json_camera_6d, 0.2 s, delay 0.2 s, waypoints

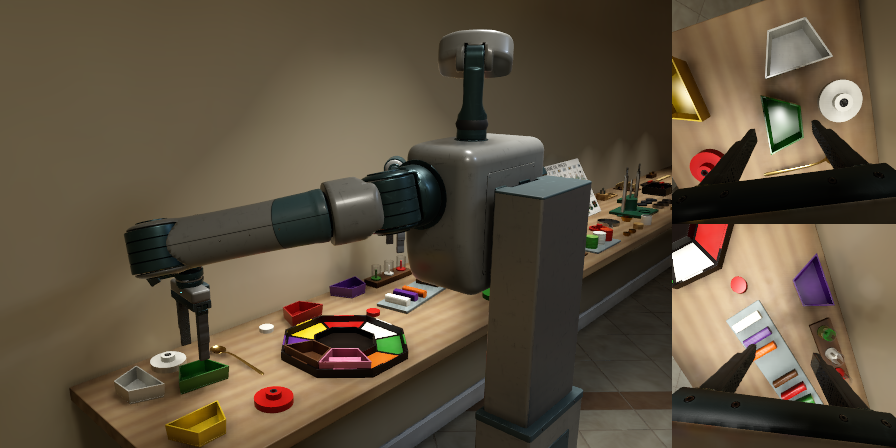R 196 69 2021, 1 97 25, -25 -24 94, 94. L -347 303 1492, 2 97 25, -61 -19 77, 94. Base. Camera 764, -1 -97 -26
{"right": {"position": [0.196, 0.069, 2.021], "rotation": [-0.969, 0.076, -0.234, -0.245, -0.244, 0.938], "gripper": 0.094}, "left": {"position": [-0.347, 0.303, 1.492], "rotation": [-0.794, 0.167, -0.584, -0.607, -0.189, 0.772], "gripper": 0.094}, "base": [0.000, 0.000, 0.000]}

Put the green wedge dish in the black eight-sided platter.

{"right": {"position": [0.196, 0.069, 2.021], "rotation": [-0.969, 0.074, -0.234, -0.245, -0.242, 0.939], "gripper": 0.094}, "left": {"position": [-0.342, 0.359, 1.510], "rotation": [-0.795, 0.166, -0.584, -0.607, -0.188, 0.772], "gripper": 0.094}, "base": [0.000, 0.001, 0.000]}
